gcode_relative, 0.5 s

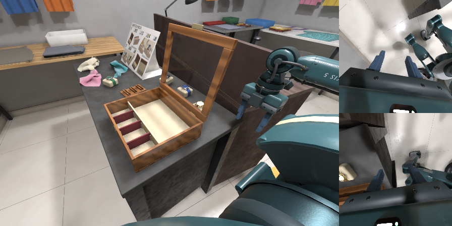R 240 -477 101, -1 12 -99, -100 1 1, 66. L 328 239 234, 0 0 -100, -76 -65 0, 56. Base. Head -34 40. Camera 99 -48 442, 63 -43 -64, -56 -83 0

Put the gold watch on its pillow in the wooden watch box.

T1 G91 G1 X68.7 Y5.0 Z-12.9 A-0.4 B-0.5 C-0.1 S59.1
